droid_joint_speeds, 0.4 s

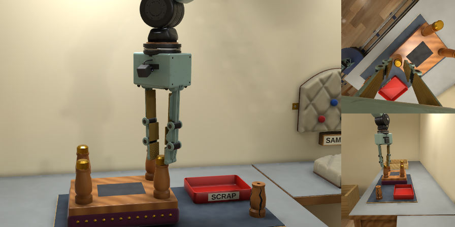R joints 30 40 98 0 42 111, 728 -396 987, 0 0 -100, 63 -78 0, 43. Torso joints 149. Base. Camera 896 626 1268, -18 -97 -18, -98 18 1

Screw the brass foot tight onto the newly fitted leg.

[0.00, 0.00, 0.00, 0.00, 0.01, -1.55, 0.75, 0.000, 0.000, 0.000, 0.000]
